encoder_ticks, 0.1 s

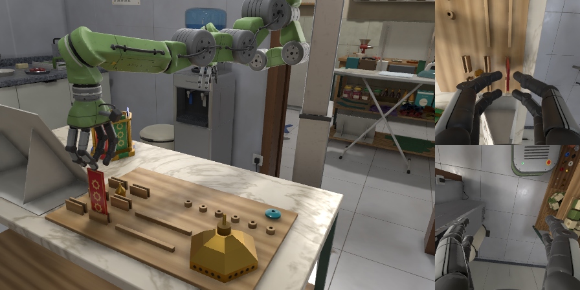R joints 13 -26 89 54 109 160 6, 451 -284 1001, 0 0 -100, 0 100 0, 126, tips 18 -74 147, 18 74 147, -18 74 147, -18 -74 147. L joints 65 52 26 19 139 120 -26, 342 754 994, 0 0 -100, 17 99 0, 17, tips 19 17 146, 18 -17 146, -18 -17 146, -18 16 146. Torso joints 756. Base. Camera -161 1339 1315, 30 -89 -35, -94 -33 3
2200,1750,3058,2667,3293,3869,2117,126,18,-74,147,18,74,147,-18,74,147,-18,-74,147,2786,2645,2348,2261,3627,3418,1756,17,19,17,146,18,-17,146,-18,-17,146,-18,16,146,756,0,0,2048

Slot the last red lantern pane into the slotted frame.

2200,1750,3058,2667,3293,3869,2117,126,18,-74,147,18,74,147,-18,74,147,-18,-74,147,2786,2648,2311,2273,3648,3383,1776,18,19,17,146,18,-17,146,-18,-17,146,-18,17,146,756,0,0,2048
